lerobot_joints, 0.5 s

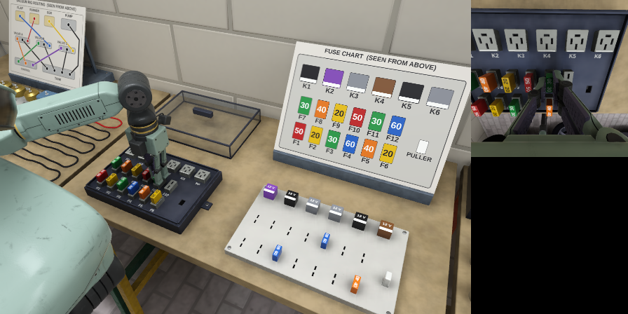R joints -86 105 69 127 65 96 -46, 555 109 52, 0 -1 -100, 2 -100 1, 11. Torso joints 584. Base. Camera 80 -411 675, 65 39 -65, 47 -88 -5
{"j1.pos": -86.3, "j2.pos": 105.3, "j3.pos": 69.4, "j4.pos": 127.3, "j5.pos": 64.9, "j6.pos": 96.0, "j7.pos": -46.1, "grip.pos": 9, "t1.pos": 583.6, "forward.pos": 0.0, "left.pos": 0.0, "turn_left.pos": 0.0}

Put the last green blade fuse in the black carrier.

{"j1.pos": -86.3, "j2.pos": 105.4, "j3.pos": 69.4, "j4.pos": 127.3, "j5.pos": 64.9, "j6.pos": 96.0, "j7.pos": -46.1, "grip.pos": 22, "t1.pos": 583.7, "forward.pos": 0.0, "left.pos": 0.0, "turn_left.pos": 0.0}
